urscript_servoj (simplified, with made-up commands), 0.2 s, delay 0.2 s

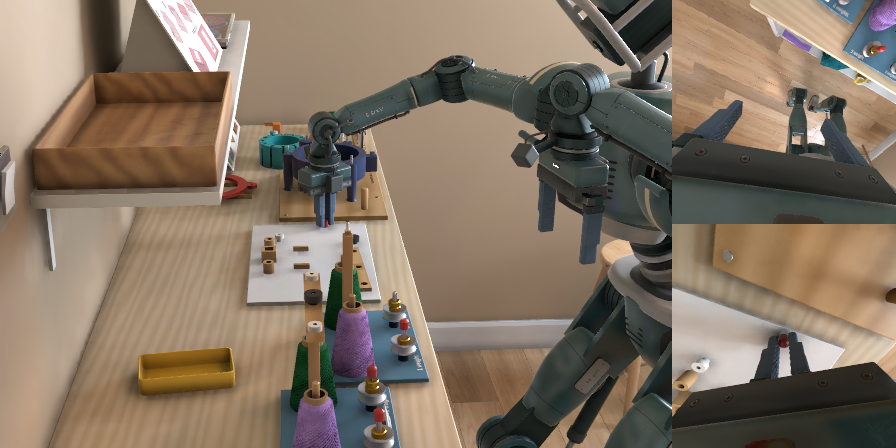R joints 91 77 -111 75 -85 71 -114, 419 -564 25, 0 0 -100, -93 -36 0, 14. L joints 127 71 -92 125 -61 109 -122, 307 286 301, 0 0 -100, 0 -100 0, 110. Torso joints 337. Base. Camera 964 1445 830, -25 -90 -36, -96 27 0
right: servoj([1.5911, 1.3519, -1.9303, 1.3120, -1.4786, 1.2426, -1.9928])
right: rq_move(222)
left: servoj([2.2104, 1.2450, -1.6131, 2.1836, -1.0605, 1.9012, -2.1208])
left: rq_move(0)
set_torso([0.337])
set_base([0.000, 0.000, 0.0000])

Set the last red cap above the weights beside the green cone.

right: servoj([1.6276, 1.3685, -1.9084, 1.3622, -1.5007, 1.2966, -1.9639])
right: rq_move(236)
set_base([0.000, 0.000, 0.0002])
